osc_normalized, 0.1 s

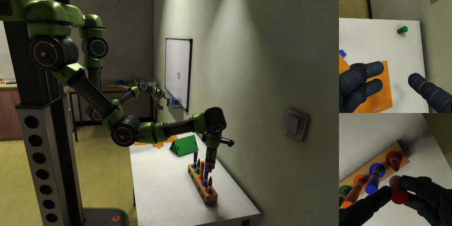R 677 -226 945, -3 -6 -100, -30 -95 7, 7, tips 0 -11 143, 12 12 146, -12 14 146. L 478 470 980, 41 35 -84, 90 -2 43, 29, tips 0 24 145, 12 -22 146, -12 -22 146. Base. Camera 469 -1006 1458, 3 94 -34, 100 -2 3

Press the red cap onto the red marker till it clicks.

[0.000, 0.000, 0.000, 0.000, 0.000, 0.000, 1.00, 0.000, 0.000, 0.000, 0.000, 0.000, 0.000, 0.000, 0.000, 0.000, 0.000, 0.000, 0.000, 0.000, 0.000, 0.000, 0.54, 0.000, 0.000, 0.000, 0.000, 0.000, 0.000, 0.000, 0.000, 0.000, 0.000, 0.000, 0.000]
